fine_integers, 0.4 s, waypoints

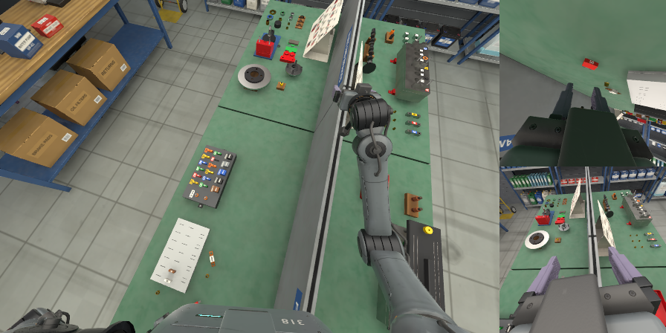R 684 -314 511, 85 -19 -49, -16 -98 9, 94. L -101 237 70, 39 -67 -63, 79 59 -14, 37. Base. Camera 216 3 974, 36 2 -93, 6 -100 0
68380,-31434,51097,25750,-1390,14901,9400,-10079,23672,7032,9818,21253,-6408,3690,0,0,0

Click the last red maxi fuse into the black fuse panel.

68382,-31431,51096,25749,-1389,14904,9400,-10139,23780,5600,11324,19574,-5716,3690,53,-17,2
